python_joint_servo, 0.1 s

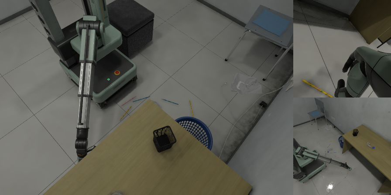R joints 48 67 207 185 -5 -30 8, 613 -621 162, -1 0 -100, 61 -79 0, 10, tips 17 29 107, 17 65 108, 6 43 74, -10 40 66. Torso joints 169. Camera 1054 -527 1624, -32 37 -87, 72 69 3
arm.servo_j([0.841, 1.163, 0.207, 0.185, -0.094, -0.524, 0.136])
arm.gripper.move(0.010)
arm.move_thumb(0.017, 0.029, 0.107)
arm.move_index(0.017, 0.065, 0.108)
arm.move_middle(0.006, 0.043, 0.074)
arm.move_ring(-0.010, 0.040, 0.066)
torso.move(0.169)

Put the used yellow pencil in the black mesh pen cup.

arm.servo_j([0.841, 1.158, 0.208, 0.186, -0.095, -0.520, 0.137])
arm.move_thumb(0.018, 0.029, 0.106)
torso.move(0.141)
